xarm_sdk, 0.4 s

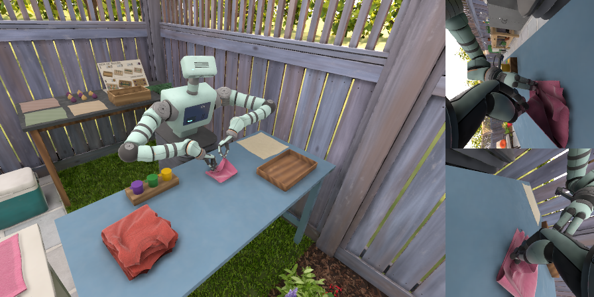R 410 -91 16, 35 7 -93, 1 100 8, 0, tips 13 46 103, 19 40 105, 6 40 105. L 431 -16 84, 59 -25 -77, 37 93 -2, 0, tips 13 -43 100, 20 -41 103, 3 -45 104. Base. Camera 1177 -715 775, -63 57 -53, 65 76 4
right.set_servo_cartesian([410.0, -90.6, 16.2, 175.2, 20.3, 178.0])
right.set_gripper_position(0)
right.move_thumb(13.2, 45.8, 102.5)
right.move_index(18.8, 40.3, 104.9)
right.move_middle(5.6, 40.5, 105.2)
left.set_servo_cartesian([431.5, -16.4, 84.4, -178.4, 40.0, 159.5])
left.set_gripper_position(0)
left.move_thumb(12.5, -43.2, 99.9)
left.move_index(19.9, -41.3, 102.8)
left.move_middle(3.0, -44.8, 103.8)
base.move(0.0, 0.0, 0.0)

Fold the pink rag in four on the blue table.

right.set_servo_cartesian([410.4, -90.8, 16.3, 175.1, 20.2, 177.9])
right.move_thumb(15.8, 64.6, 92.5)
right.move_index(15.6, 22.9, 95.8)
right.move_middle(4.4, 32.7, 100.3)
left.set_servo_cartesian([434.0, -16.7, 85.9, -178.2, 39.3, 160.2])
left.move_thumb(15.5, -53.5, 94.0)
left.move_index(16.8, -33.8, 98.4)
left.move_middle(3.7, -39.1, 100.9)
base.move(-0.1, 0.1, 0.0)
